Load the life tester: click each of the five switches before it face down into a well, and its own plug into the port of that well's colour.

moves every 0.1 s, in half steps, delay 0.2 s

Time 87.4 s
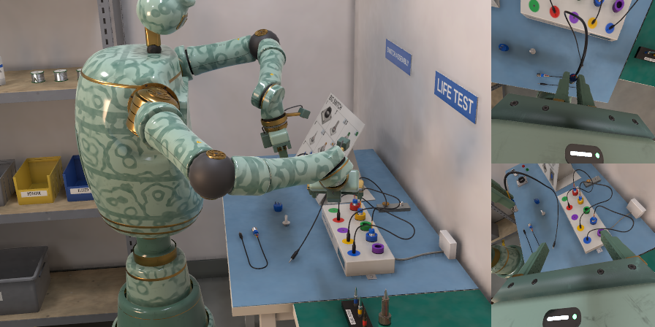C521 R549668623515564575598500480100e479619546 L528670665528596502503501400015e511596733

L602560525496516467500
L604558524497514469500
L606554523495510472500
L605554522496506474500
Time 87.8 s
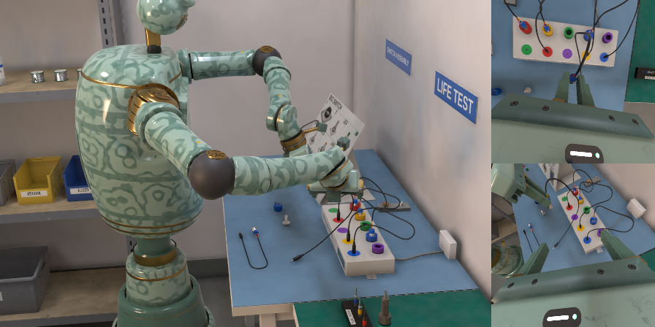C521 R549667623515564575598500480100e479619546 L549682669549587496491501400015e511609739

L602558520496502478500e494554496
L589564515495500482500e493552481
L575568512498500488500
L550558507499500492500
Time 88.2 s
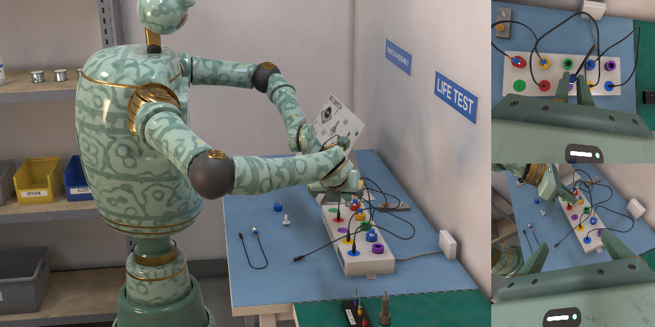C521 R549667623515564575598500480100e479619546 L570694672561579493488500401015e510621737

L527546504
L510526505
hold
hold
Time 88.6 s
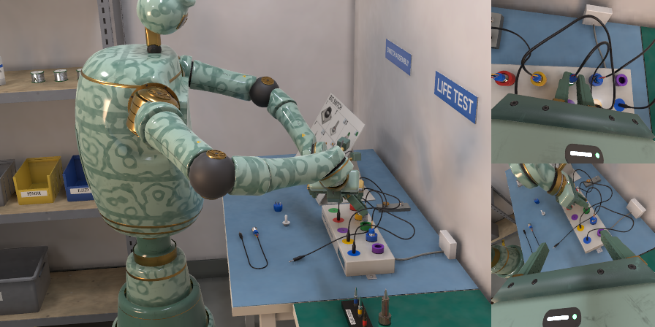C521 R549668623515564575598500480100e479619546 L577704673564577493488501401015e508628732

hold
hold
hold
L501508504
L503516503499500498500
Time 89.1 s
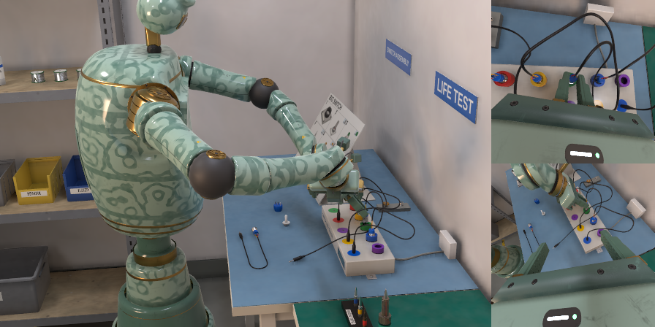C521 R549667623515564575598500480100e479619546 L577704673564577493488500401015e508629732

L503518503
L501514502499500498500
L498508501
hold
